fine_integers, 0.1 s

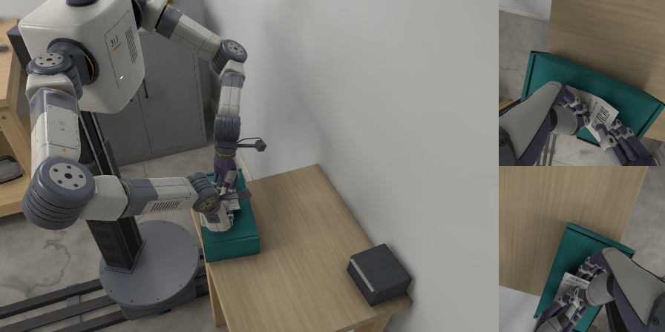R 448 -212 113, 1 85 -52, 17 -51 -84, 15, tips 15 32 124, 21 62 125, 4 62 125, -12 63 122, -28 65 110. L 424 -173 97, -12 -79 -60, -9 -59 80, 0, tips 15 -40 124, 21 -51 126, 4 -47 124, -12 -51 122, -27 -53 109. Base. Camera 638 -912 989, -13 70 -70, 98 18 0
44761,-21186,11273,-21137,-1771,-1099,1513,1482,3193,12406,2100,6176,12541,426,6236,12545,-1243,6284,12200,-2780,6500,10962,42447,-17320,9651,22030,-1696,-835,0,1517,-4023,12443,2125,-5075,12566,449,-4664,12376,-1233,-5070,12157,-2710,-5261,10926,0,0,0

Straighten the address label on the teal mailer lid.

44930,-21561,11274,-21132,-1767,-1101,1491,1479,3207,12404,2096,6164,12541,453,6240,12548,-1241,6290,12197,-2785,6504,10960,42435,-17365,9308,21956,-1674,-835,0,1582,-4439,12332,2059,-4808,12460,444,-4916,12399,-1236,-5049,12187,-2701,-5257,10926,3,2,-2
